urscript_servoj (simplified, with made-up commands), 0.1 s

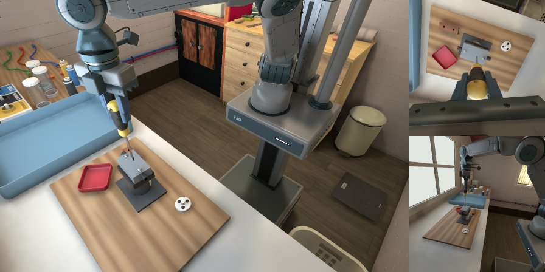R joints -24 40 -60 75 35 83 -53, 617 -98 303, 0 1 -100, -33 94 1, 29. Torso joints 529. Camera 793 328 616, -54 -50 -67, -68 74 0
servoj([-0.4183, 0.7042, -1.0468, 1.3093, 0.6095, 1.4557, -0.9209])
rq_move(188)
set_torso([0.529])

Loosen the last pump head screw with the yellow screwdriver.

servoj([-0.4397, 0.7405, -1.1287, 1.3124, 0.6682, 1.4771, -0.4803])
rq_move(209)
